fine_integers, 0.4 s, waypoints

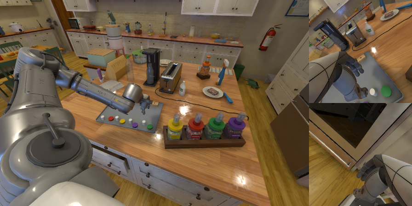R -19 -318 472, 0 0 -100, -93 -37 0, 30, tips 15 28 134, 25 74 135, 6 74 135, -11 74 131. L 551 420 1070, 0 -1 -100, -94 -34 0, 41, tips 14 -23 134, 25 -80 135, 7 -79 135, -11 -43 71. Base. Head 35 40. Camera 123 50 1602, 63 44 -65, 57 -82 0
-1931,-31813,47225,-25990,17565,-3,2982,1483,2781,13406,2454,7359,13495,641,7406,13525,-1123,7405,13132,55083,42014,106979,25658,-18002,62,4074,1401,-2258,13371,2540,-7974,13489,681,-7930,13523,-1060,-4312,7124,0,0,0,6117,6989

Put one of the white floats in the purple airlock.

-1960,-31789,47215,-25991,17566,-12,2968,1462,2757,13409,2473,7360,13457,638,7410,13522,-1125,7402,13135,54556,44055,103585,26121,-17352,-58,4044,1409,-2208,13373,2614,-8029,13491,677,-7943,13531,-1059,-4311,7133,3,-5,-3,6110,6989
